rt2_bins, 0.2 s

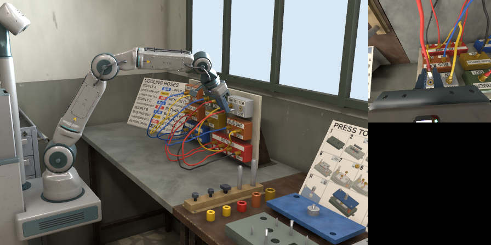R 666 -225 264, 53 0 -85, 0 100 0, 15. Base. Camera -266 -1459 611, 50 83 -25, 86 -51 0

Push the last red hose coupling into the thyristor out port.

0 131 127 128 128 128 128 255 128 128 128
